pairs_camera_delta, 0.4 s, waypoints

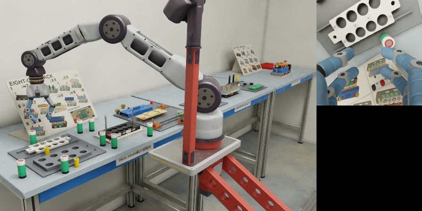R -511 48 1349, 2 96 27, -93 11 -35, 41, tips 18 -30 147, 18 26 147, -18 26 147, -18 -26 147. Base. Camera 1430, 1 -96 -29

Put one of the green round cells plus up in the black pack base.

position x=-38 y=+25 z=-10 rotation rx=+1.1 ry=+2.6 rz=+2.0 grip=-7 thumb thumb_x=+0 thumb_y=+5 thumb_z=+0 index index_x=+0 index_y=-1 index_z=-1 middle middle_x=+0 middle_y=-1 middle_z=-1 ring ring_x=+0 ring_y=+1 ring_z=-1
